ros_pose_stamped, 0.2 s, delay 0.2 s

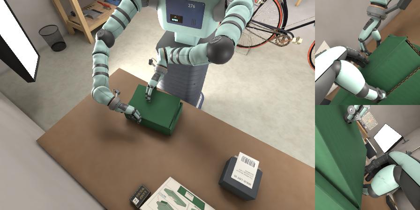R 587 -43 65, 9 43 -90, -1 90 43, 15, tips 12 26 104, 19 53 106, 4 53 106. L 448 -27 102, 32 0 -95, -95 1 -32, 63, tips 13 -2 105, 17 -78 105, 3 -79 105. Base. Camera 883 237 761, -49 -27 -83, -42 91 -5
right_pose: {position: {x: 0.5873, y: -0.0432, z: 0.0655}, orientation: {x: 0.003, y: 0.974, z: 0.220, w: 0.046}}
right_gripper: {position: 0.0145}
right_thumb: {thumb_x: 0.0123, thumb_y: 0.0260, thumb_z: 0.1041}
right_index: {index_x: 0.0190, index_y: 0.0530, index_z: 0.1058}
right_middle: {middle_x: 0.0036, middle_y: 0.0533, middle_z: 0.1056}
left_pose: {position: {x: 0.4477, y: -0.0273, z: 0.1019}, orientation: {x: -0.695, y: 0.700, z: -0.114, w: 0.113}}
left_gripper: {position: 0.0634}
left_thumb: {thumb_x: 0.0133, thumb_y: -0.0025, thumb_z: 0.1048}
left_index: {index_x: 0.0175, index_y: -0.0780, index_z: 0.1054}
left_middle: {middle_x: 0.0032, middle_y: -0.0790, middle_z: 0.1053}
base: {forward: 0.0000, left: 0.0000, turn_left: 0.000}

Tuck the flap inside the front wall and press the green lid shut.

right_pose: {position: {x: 0.5877, y: -0.0438, z: 0.0656}, orientation: {x: 0.003, y: 0.974, z: 0.220, w: 0.046}}
right_gripper: {position: 0.0143}
right_thumb: {thumb_x: 0.0124, thumb_y: 0.0258, thumb_z: 0.1045}
right_index: {index_x: 0.0180, index_y: 0.0530, index_z: 0.1058}
right_middle: {middle_x: 0.0036, middle_y: 0.0532, middle_z: 0.1056}
left_pose: {position: {x: 0.4406, y: -0.0286, z: 0.0922}, orientation: {x: -0.704, y: 0.709, z: -0.021, w: 0.023}}
left_gripper: {position: 0.0523}
left_thumb: {thumb_x: 0.0136, thumb_y: -0.0063, thumb_z: 0.1051}
left_index: {index_x: 0.0175, index_y: -0.0720, index_z: 0.1054}
left_middle: {middle_x: 0.0032, middle_y: -0.0702, middle_z: 0.1053}
base: {forward: -0.0001, left: 0.0000, turn_left: 0.000}
